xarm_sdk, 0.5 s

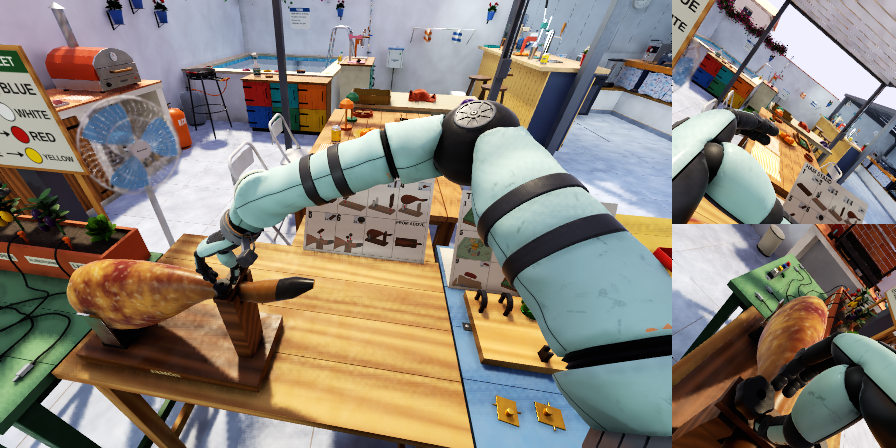R 511 29 282, 0 0 -100, 50 87 0, 25, tips 13 20 104, 18 56 104, 4 60 105. L 570 306 458, -6 -100 -6, -100 7 -6, 81, tips 12 18 99, 18 -97 100, 4 -98 101. Base. Head -21 34. Camera 100 -31 677, 75 -30 -59, -36 -93 2
right.set_servo_cartesian([510.7, 29.1, 282.3, 180.0, -0.1, 150.2])
right.set_gripper_position(266)
right.move_thumb(12.8, 20.2, 104.1)
right.move_index(17.6, 55.7, 104.2)
right.move_middle(3.7, 60.3, 104.5)
left.set_servo_cartesian([569.8, 305.9, 457.7, -136.7, -85.1, -137.1])
left.set_gripper_position(850)
left.move_thumb(12.3, 18.4, 99.1)
left.move_index(17.6, -96.9, 99.7)
left.move_middle(3.6, -98.0, 100.8)
base.move(0.0, 0.0, 0.0)
head.move(-21.0, 33.9)

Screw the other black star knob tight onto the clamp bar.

right.set_servo_cartesian([477.4, 31.7, 283.1, 179.9, 0.0, 150.2])
right.set_gripper_position(341)
right.move_thumb(15.5, 15.0, 105.0)
right.move_index(17.6, 61.1, 105.7)
right.move_middle(3.7, 59.2, 105.2)
left.set_servo_cartesian([569.0, 307.9, 457.7, -135.4, -85.1, -138.5])
left.move_thumb(11.9, 18.4, 99.1)
left.move_index(17.5, -97.6, 99.3)
left.move_middle(3.2, -98.0, 100.7)
base.move(0.4, -0.3, 0.0)
head.move(-21.1, 34.0)
